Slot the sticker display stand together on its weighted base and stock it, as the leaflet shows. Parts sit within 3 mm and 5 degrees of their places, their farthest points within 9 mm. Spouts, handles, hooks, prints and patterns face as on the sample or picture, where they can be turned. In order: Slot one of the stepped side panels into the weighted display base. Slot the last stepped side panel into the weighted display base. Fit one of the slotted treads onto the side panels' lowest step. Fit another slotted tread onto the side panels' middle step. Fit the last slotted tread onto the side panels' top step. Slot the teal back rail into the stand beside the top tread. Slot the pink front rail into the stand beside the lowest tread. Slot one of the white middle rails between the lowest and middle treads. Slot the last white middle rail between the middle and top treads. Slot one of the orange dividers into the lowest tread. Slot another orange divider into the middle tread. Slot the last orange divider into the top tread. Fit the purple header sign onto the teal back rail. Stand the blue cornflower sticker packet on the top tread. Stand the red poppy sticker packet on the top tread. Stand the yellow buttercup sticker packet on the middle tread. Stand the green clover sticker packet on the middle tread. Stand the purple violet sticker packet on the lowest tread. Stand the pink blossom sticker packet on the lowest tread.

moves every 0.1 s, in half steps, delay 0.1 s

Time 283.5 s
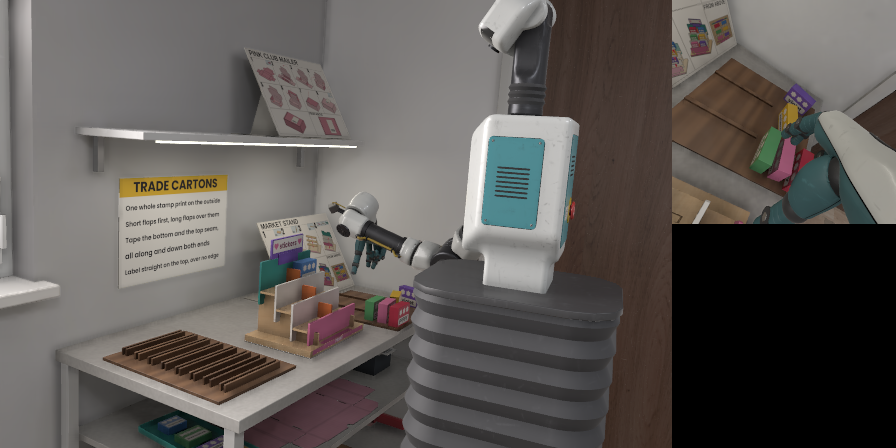C508 R531595700489599508551499586092t515493625i524601626m507600625r490540566l478539559e582570623

R594546519
R590548518
R586548518500502502500
R567544514
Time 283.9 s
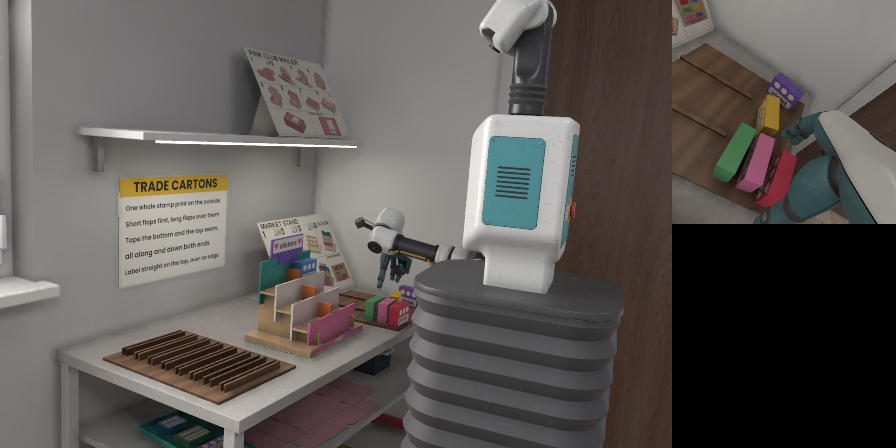C508 R550605705489599508551499586092t515493625i524601626m507600625r490540566l478539559e605569628

R537536507500500500500
R514526501
hold
hold
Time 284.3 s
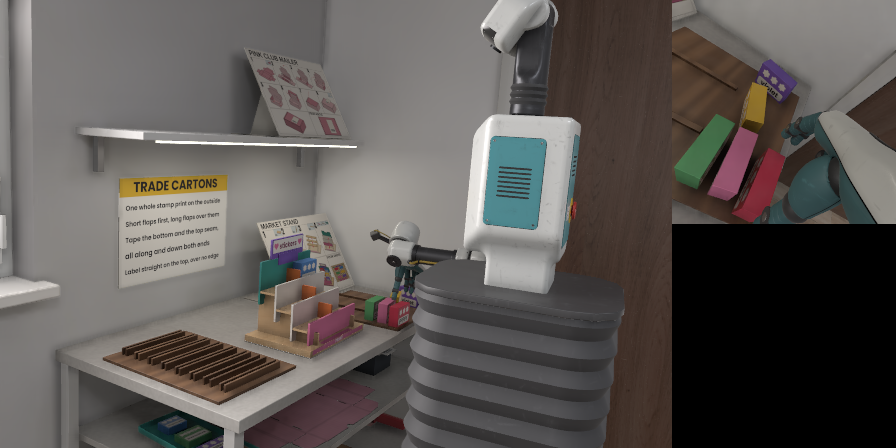C508 R560614707488599507551500586092t515493625i524601626m507600625r490540566l478539559e614568628

hold
hold
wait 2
R496498499
hold
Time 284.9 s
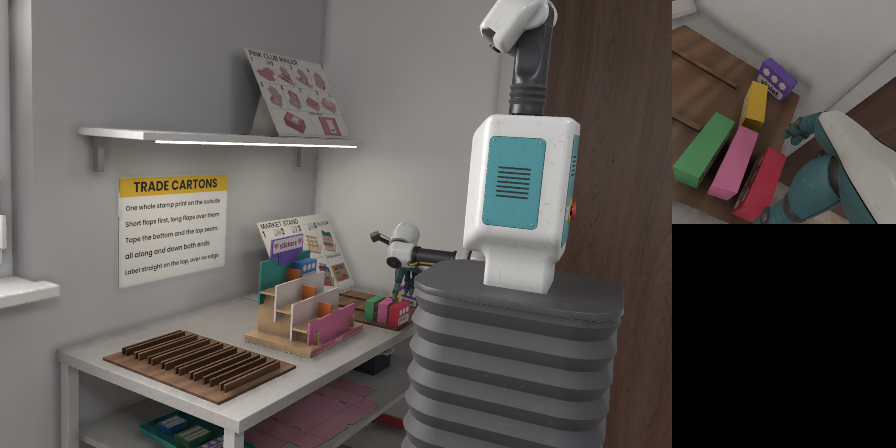C508 R560614707488599508551500586092t515493625i524601626m507600625r490540566l478539559e614568628

hold
hold
R498506498
R498518498
